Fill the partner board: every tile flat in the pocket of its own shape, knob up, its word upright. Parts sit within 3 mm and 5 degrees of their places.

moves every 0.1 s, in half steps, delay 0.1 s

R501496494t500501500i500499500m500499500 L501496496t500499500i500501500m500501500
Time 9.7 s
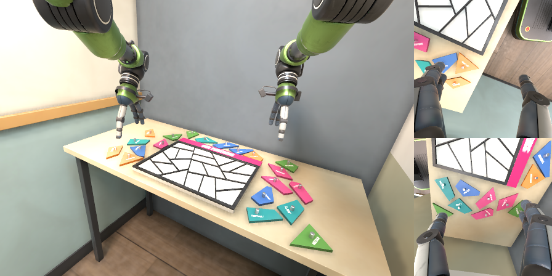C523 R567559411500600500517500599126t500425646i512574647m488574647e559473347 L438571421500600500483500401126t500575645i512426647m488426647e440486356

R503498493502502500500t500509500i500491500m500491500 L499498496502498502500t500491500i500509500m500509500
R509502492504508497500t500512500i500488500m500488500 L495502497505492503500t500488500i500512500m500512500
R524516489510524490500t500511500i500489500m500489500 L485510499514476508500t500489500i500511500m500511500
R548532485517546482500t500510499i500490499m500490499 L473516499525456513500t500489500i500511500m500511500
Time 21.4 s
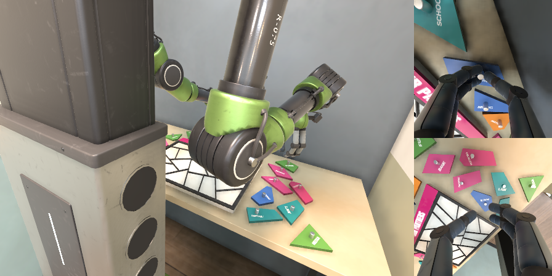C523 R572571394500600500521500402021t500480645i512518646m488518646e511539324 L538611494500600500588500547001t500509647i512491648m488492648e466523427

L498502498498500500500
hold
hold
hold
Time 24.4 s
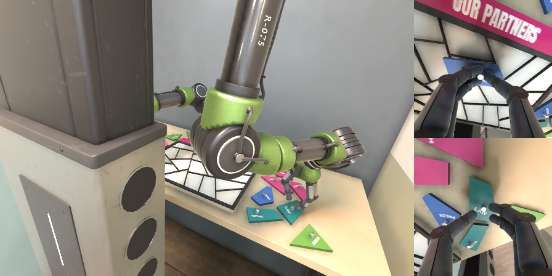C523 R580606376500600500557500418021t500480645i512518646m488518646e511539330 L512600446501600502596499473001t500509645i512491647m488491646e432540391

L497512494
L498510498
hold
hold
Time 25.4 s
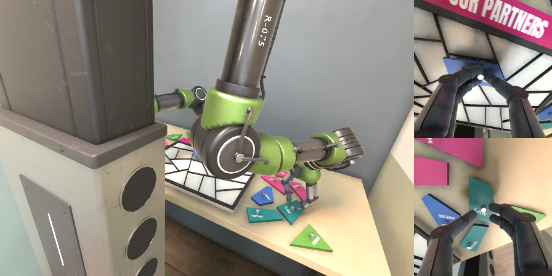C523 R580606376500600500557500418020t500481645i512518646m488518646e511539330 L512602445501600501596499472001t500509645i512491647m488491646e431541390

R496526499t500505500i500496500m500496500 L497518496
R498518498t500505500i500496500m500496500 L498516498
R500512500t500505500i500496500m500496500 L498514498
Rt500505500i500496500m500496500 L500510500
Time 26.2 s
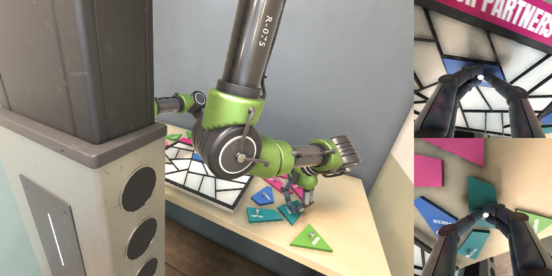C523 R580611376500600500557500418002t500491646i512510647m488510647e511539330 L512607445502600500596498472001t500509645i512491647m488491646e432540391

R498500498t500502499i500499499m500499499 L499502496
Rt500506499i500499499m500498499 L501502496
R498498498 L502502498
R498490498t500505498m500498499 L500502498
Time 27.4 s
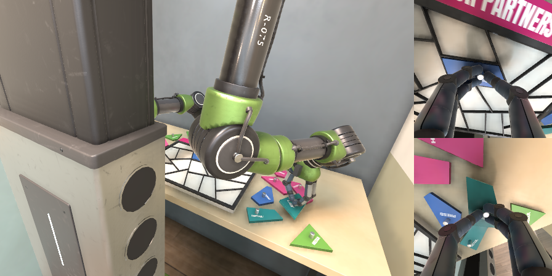C523 R580604376500600500557500418000t500492645i512509647m488510647e510539329 L512607445502600500596498472001t500509645i512491646m488491646e431541391

hold
R498492500 Lt500499499i500501499m500501499
R496482501 Lt500504500i500497500m500497500
R485470509500494500500 Lt500509500i500492500m500492500
R468462525500486500500 L498498498t500510501i500491501m500490501
R440464548500472500500 L498490498t500510501i500491501m500490501
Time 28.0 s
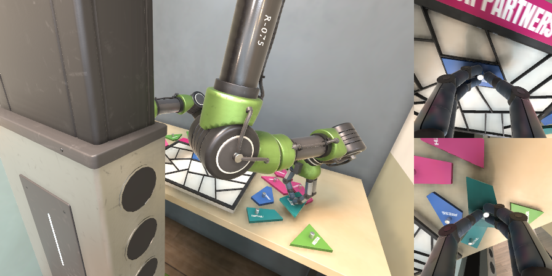C523 R579602377500600500557500418000t500492645i512509647m488510647e510539329 L512607445502600500596498472005t500511645i512489646m488489646e431541391

R412474572500458500500 L498476498t500508501i500492501m500492501
R385486592500446500500 L497464507500496500500t500502500i500496500m500497500
R369494601500438500500 L498456521500490500500i500499500m500501500
R357498603502436500500 L497460549500478500500i500501500m500502500
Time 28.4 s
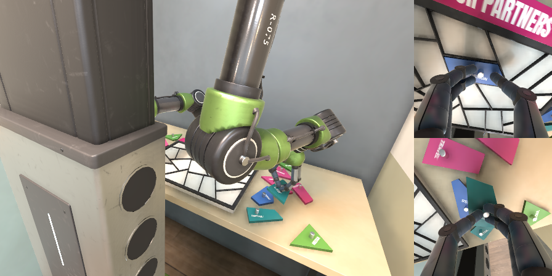C523 R568598387501600499572499431000t500492645i512509647m488510647e510539324 L511605445502600500596498472025t500522646i512480647m488480647e431541391

R353498602502436500500 L496470584500462500500
R348498597502438500500 L495482619500446500500i500501500
R345498593502442500500 L493492644500436502500
R343500586502446500500 L492498656500434502500
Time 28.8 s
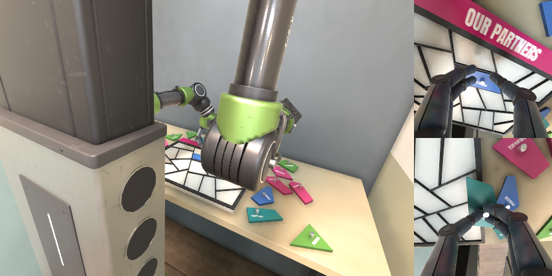C523 R545597403502600499592498460000t500492645i512509647m488510647e518539321 L511599456502600500599498489022t500520646i512481647m488481647e434540394

R347498581502452502500 L493498662500434502500
R349498574502458502500 L493498662500436500500
R355498569502462502500 L492498658502438500500
R371502560502470502500 L493504640502446500500
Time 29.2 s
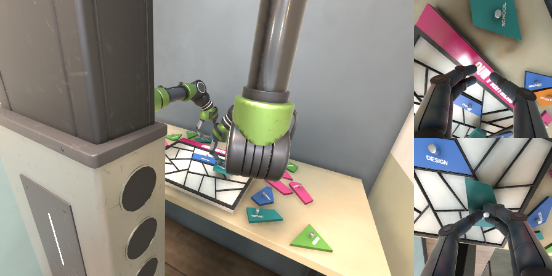C523 R521597417503600500599497487000t500492645i512509647m488509647e525540329 L510599482501600499597500526022t500520646i512481647m488482647e443538407

R397506549500478502500 L494510613502456502500
R431510532500486502500 L497518576502470502500
R461514518 L498520543
R483514505 L499522516
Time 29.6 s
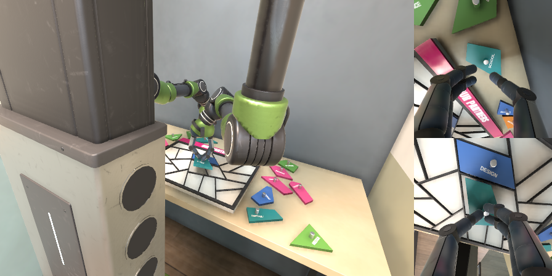C523 R503598426504600501600496502000t500493645i512509647m488509647e526541339 L509601502501600499586500551022t500520646i512481647m488482647e449533420

R494514499 L501520504502498500500
R498510498 L500516498
R500508500 L500512498
L500508498
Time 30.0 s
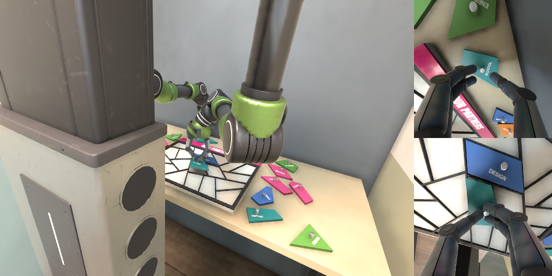C523 R500601427503600501600497503000t500493645i512509647m488509647e526540340 L509605505500600500585500553022t500520646i512481647m488482647e450532423

hold
hold
hold
hold
hold
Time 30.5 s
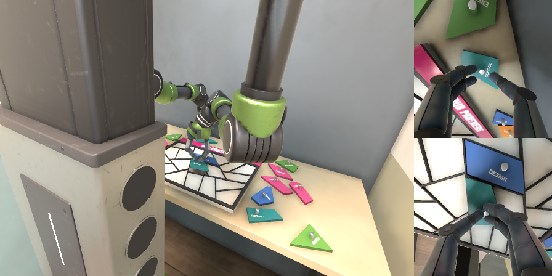C523 R500601427503600501600497503000t500493645i512509647m488509647e526540341 L509606505500600500585500553022t500520646i512481647m488482647e450531423

hold
L500498498
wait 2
R497506496500504500500 L502508498t500495500i500505500m500505500
R497512494502506498500 L502520498
R497518494502508498500 L502528498t500495500i500506500m500505500
R497520496 L502526498t500495500i500506500m500506500
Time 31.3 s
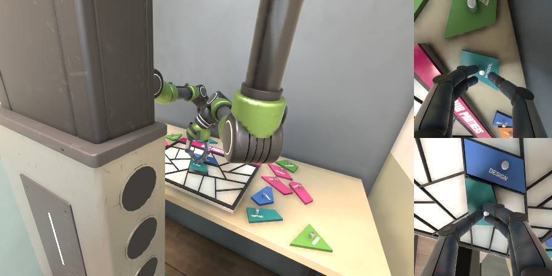C523 R500603427503600501600497501000t500493645i512509647m488509647e526540340 L509608505500600500585500553014t500516646i512485647m488485647e450531423

R497518496500504500500 L502520498t500495500i500506500m500505500
R499516496 Lt500495500i500506500m500506500
R500512498 L500504498500500500500t500495500i500506500m500506500
R500508500 Lt500495500i500503500m500506500
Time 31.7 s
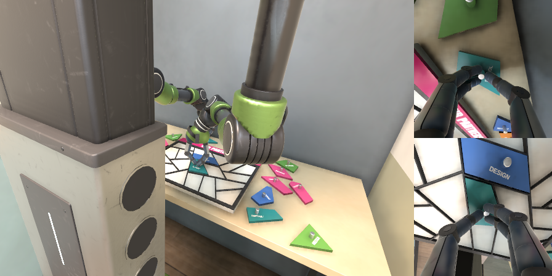C523 R500606426504600501600496499000t500493645i512509647m488509647e526541340 L510611505500600500585500553003t500511646i512491647m488491647e451531424

R498506500 Lt500497499i500503499m500502499
R498506498 Li500502498
R497506496 Lt500498498
R499506496
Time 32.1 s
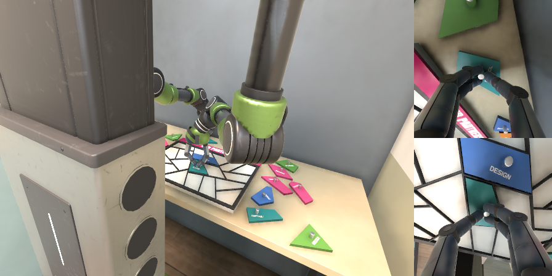C523 R500606426504600501600496499000t500493645i512509647m488509647e526540340 L509611504500600500585500553001t500510646i512491647m488492647e451531424

R502506498
L500496500
L500488498
L500478498
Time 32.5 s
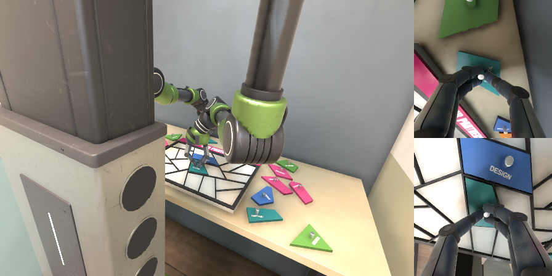C523 R500607426504600501600496499000t500493645i512509646m488509646e526540340 L509611505500600500585500553001t500510645i512491647m488492647e451531424

L500464498
R500502498 L500456498
L500464498
L500478498
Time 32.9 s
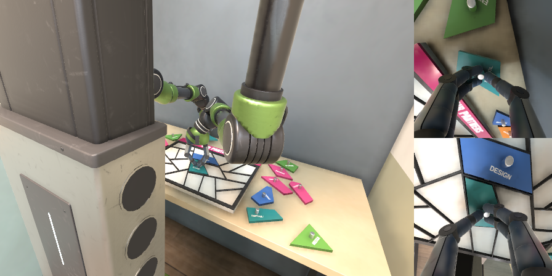C523 R500607426504600501600496499000t500493645i512509646m488509646e526540340 L509606505500600500585500553001t500510645i512491647m488492647e450531423

hold
hold
hold
hold
R500498498
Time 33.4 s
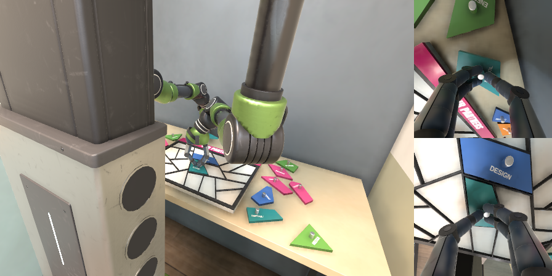C523 R500607426504600501600496499000t500493645i512509646m488509646e526540340 L509604505500600500585500553001t500510645i512491647m488492647e450531423

R500494498
R500490498
R498488498502500500500
R498492498502500498500
hold
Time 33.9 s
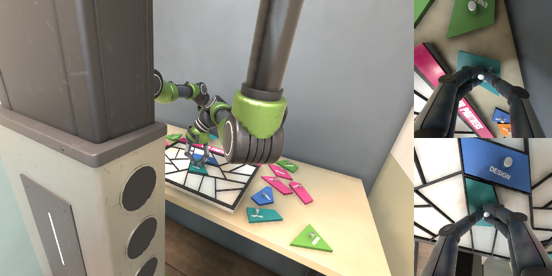C523 R500606426504600502600496499000t500493645i512509647m488509647e526541340 L510604505500600500585500553001t500510645i512491647m488492647e450531423

R500502498
R500504498
R500506500
R500506500
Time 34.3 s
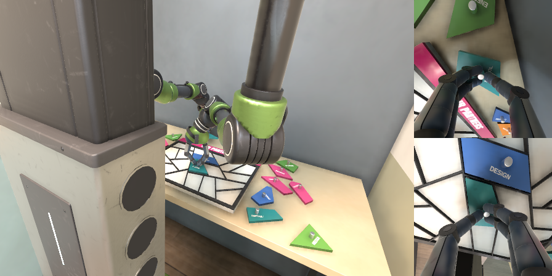C523 R500606426505600502600495499000t500493645i512509647m488509647e526541339 L509604505500600500585500553001t500510645i512491647m488492647e450531423

R498506500
R498504498
R497504496
R499504494
R501504496
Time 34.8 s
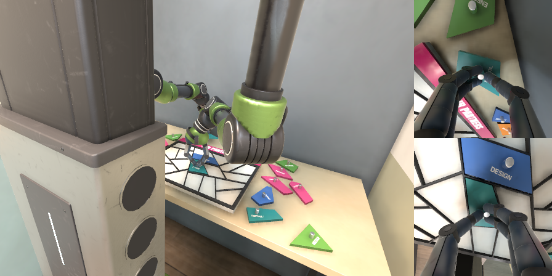C523 R499607427505600502600495499000t500493645i512509647m488509647e526540340 L510604505500600500585500553001t500510645i512491647m488492647e450531423

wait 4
Rt500501500i500499500m500499500
Rt500495500i500503500m500503500
Rt500489501i500508500m500508500
Rt500488500i500510500m500510500
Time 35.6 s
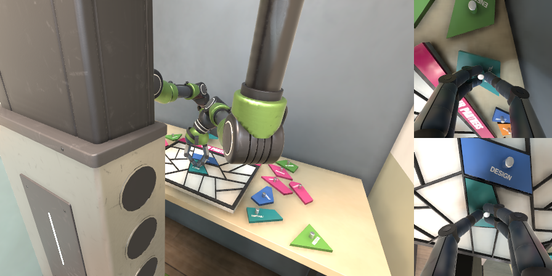C523 R500607426505600502600495499001t500491645i512509646m488509646e526540340 L509604505500600500585500553001t500510645i512491647m488492647e450531423

Ri500510500m500509500
Rt500492501i500506500
Rt500494501i500502500m500502500
hold
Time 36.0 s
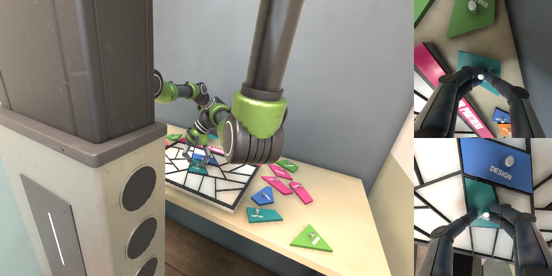C523 R500607426505600502600496499021t500481645i512520646m488519646e526541340 L510604505500600500585500553001t500510645i512491647m488492647e450531423

R498500498t500495501i500499500
R498498498
R498484498 L500492498
R500466498t500498501 L499482496
R506446497t500501500 L506470487500510500500
R514434497500502500500t500503500 L516462468500526500500
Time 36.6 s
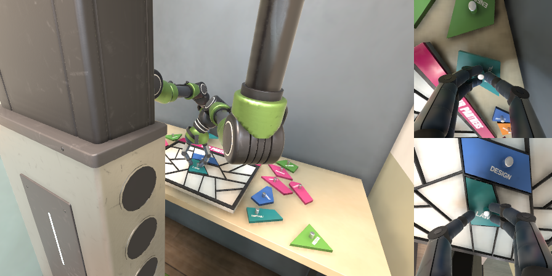C523 R500605426505600502600496499025t500477646i512519646m488519646e526541339 L509603505500600500585500553001t500510645i512491647m488492647e450532422

R535436493500508500500 L532464443500550500500
R565448489500516500500 L545476416500574502500
R601466484500524502500 L555488397498592502500
R630482479500532502500 L563494386498602500500
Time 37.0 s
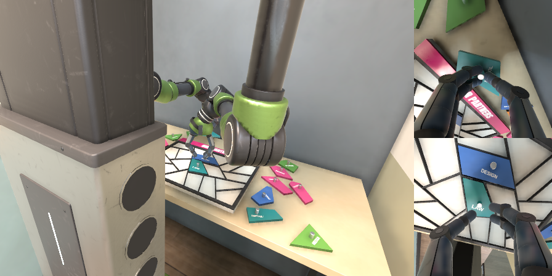C523 R504596426504600502600496495022t500480646i512519646m488519646e526541337 L513598498500600500594500533001t500510645i512491647m488492647e449533419

R651494470498540502500 L566496381498608500500
R664498464498544500500 L566498377498612498500
R668500455498548500500 L566498377498612500500
R669500449500550500500 L566498377498614500500
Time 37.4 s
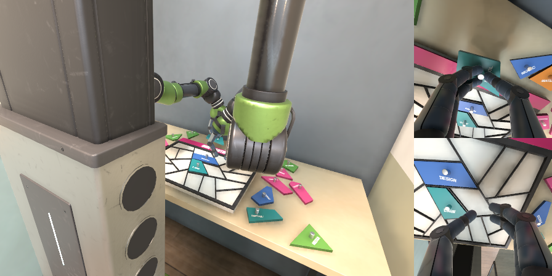C523 R527594422502600501597498476022t500480646i512519646m488519646e525541332 L524598479499600500597501476001t500510645i512491647m488492647e452533416

R667500439500552500500 L566498377498614500500
R665500429500554500500 L566498377496614501500
R659500418500554500500 L566498377496614501500
R655498409500556498500 L566498377498614500500
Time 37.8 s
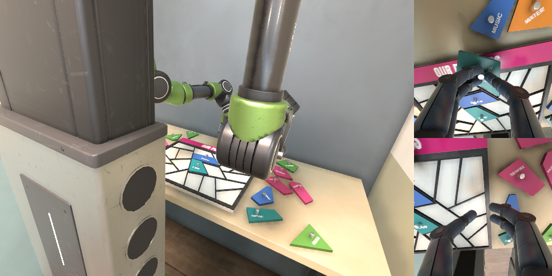C523 R554594413501600500586499449022t500480646i512519646m488519646e523540331 L534598460499600501564502423001t500510645i512491647m488492647e459531415

R650500401500554498500 L564498379498612500500
R642500395500554498500 L562500380498610500500
R634500392500552500500 L555502394498598500500
R624500392498548500500 L544506414498580500500
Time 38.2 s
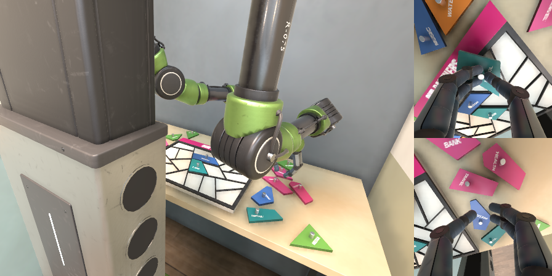C523 R579594398500600501567500426022t500480646i512519646m488519646e521540332 L545598440499600501506501400001t500510645i512491647m488492647e471527413

R604500404498540500500 L529510441498554500500
R579500425498530498500 L514512467500530500500
R551502449500520498500 L505512485500514500500
L499512494
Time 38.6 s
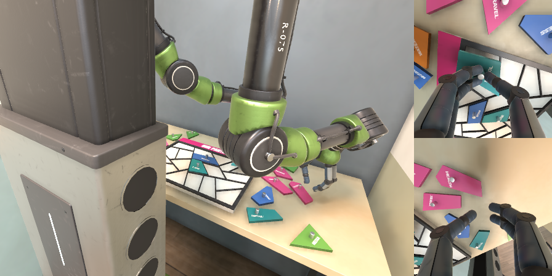C523 R597594383499600501548501412022t500480646i512519646m488519646e525541335 L552600429499600501470501405001t500510645i512491647m488492647e481522411

R510500488 L498508498
L498506500
hold
hold
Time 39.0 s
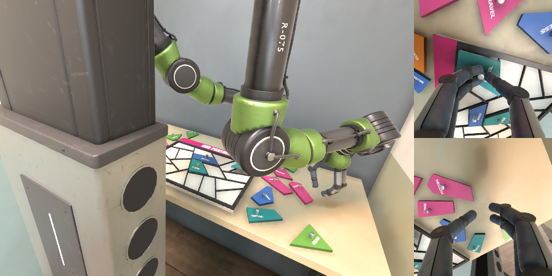C523 R600594379500600501544501410022t500480646i512519646m488519646e526541336 L552601428499600501467501405001t500510645i512491647m488492647e482521411

hold
hold
L496498499
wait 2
R496498501
hold
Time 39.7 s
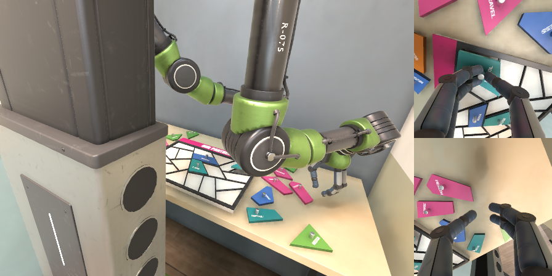C523 R600594379500600501544500410022t500480646i512519646m488519646e526541336 L552602428499600501468501405001t500510645i512491647m488492647e482521411

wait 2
L496506499500498500500
L496512499
L496516499500498498500
R498498498 L496516501
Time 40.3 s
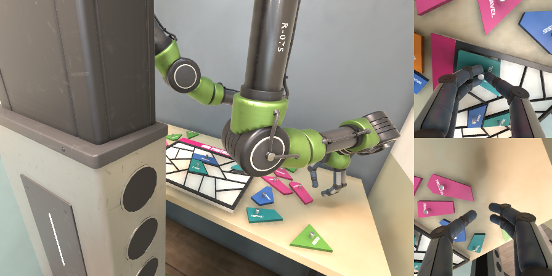C523 R600594380500600501544500410022t500480646i512519646m488519646e526541336 L552603428499600501468501405001t500510645i512491647m488492647e482521411

L496516499
L496514499
L498512500
L496508501
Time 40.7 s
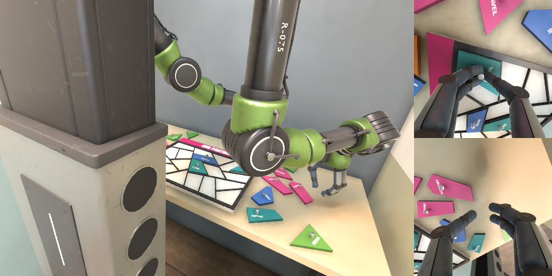C523 R600594380500600501544500410022t500480646i512519646m488519646e526541336 L551606428500600501469501405001t500510645i512491647m488492647e482520412

L496506501
L496504499
L497502496
L499502496
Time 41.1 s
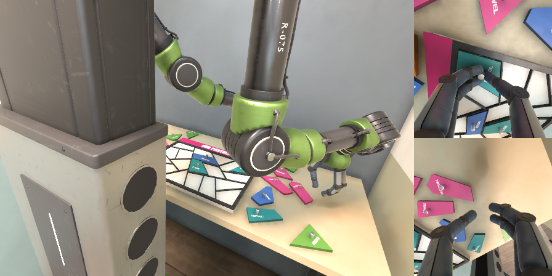C523 R600594379500600501544500410022t500480646i512519646m488519646e526541336 L551607428500600501469501405001t500510645i512491647m488492647e483520412

hold
L500502498
hold
L498500500
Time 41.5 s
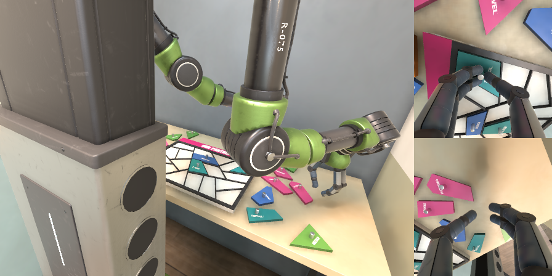C523 R600594380500600501544500410022t500480646i512519646m488519646e526541336 L551607428500600501469501405001t500510645i512492646m488492647e483519412

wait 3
Lt500501500i500499500m500498500
Lt500506500i500494500m500493500
Lt500509500i500490500m500490500
Lt500510501i500490500m500490500
Lt500508501m500491500
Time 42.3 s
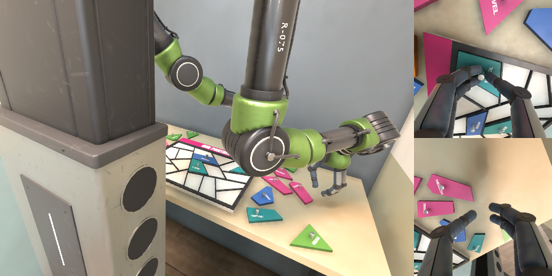C523 R600594380500600501544500410022t500480646i512519646m488519646e526541336 L552607428500600501469501405009t500513645i512488646m488488646e483519412

Lt500507501i500497500m500495500
Lm500499500
hold
L496498499
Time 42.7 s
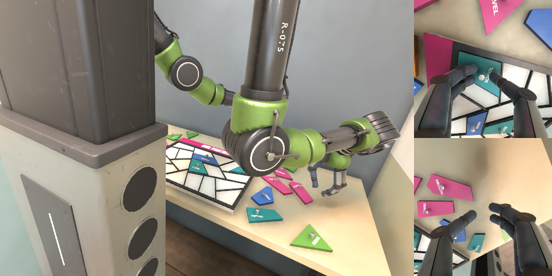C523 R600594380500600501544500410022t500480646i512519646m488519646e526541336 L552607428500600501469501405023t500521645i512481646m488480646e483519412

L496494499
L496482499t500502501
L497468496500498500500t500500501
L497458484500488500500t500498500
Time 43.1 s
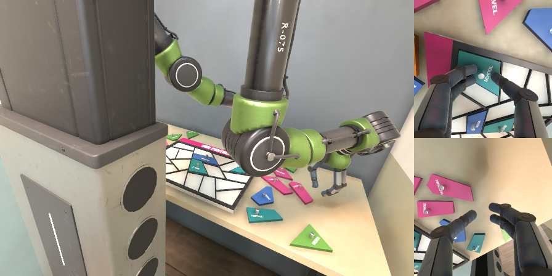C523 R600594380500600501544500410022t500480646i512519646m488519646e526541336 L552606428500600501469501405025t500523646i512481646m488481646e483520412

L495458466500474500500t500497499
L495466434500448500500
L495478399500422500500t500498500
L495488369498400500500
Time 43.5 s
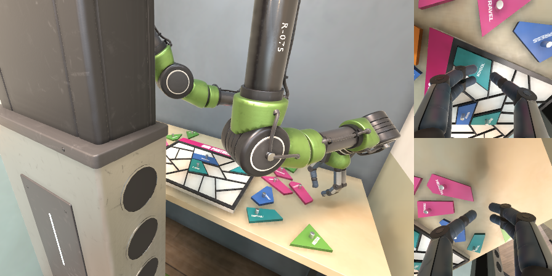C523 R600594380500600501544500410022t500480646i512519646m488519646e526541336 L551600422500600501486501401022t500520645i512481646m488481646e477525408

L493494351498388498500
L491496341498380498500
L491498339497378496500
L493500340499380496500
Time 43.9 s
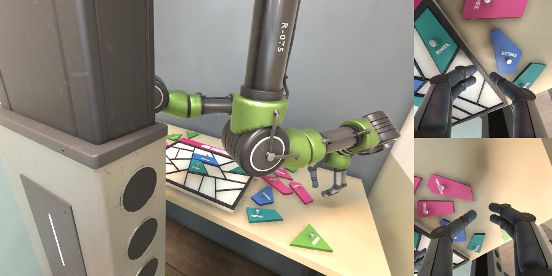C523 R600594379500600501544501410022t500480646i512519646m488519646e526541336 L551599399498600501545502411021t500519646i512481646m488481646e462534397

L495502348499386496500
L497508372499404494500
L497514403499426494500
L498520439499454496500
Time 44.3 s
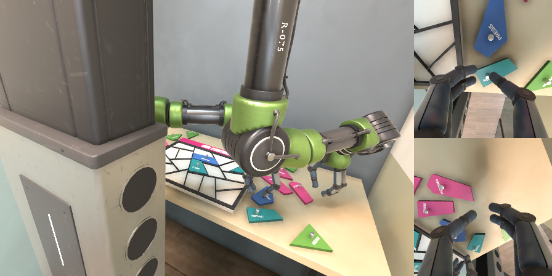C523 R600594379500600501544500410022t500480646i512519646m488519646e526541336 L550600376499600501588501453021t500519646i512481646m488481646e450538388

L498522468
L497522486
L497520494
L498516498
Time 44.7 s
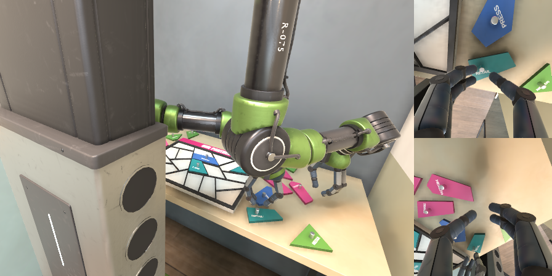C523 R600594380500600501544500410022t500480646i512519646m488519646e526541336 L550604370500600500594500466021t500519646i512481646m488481646e448539386

L498510500
L498504500
hold
hold
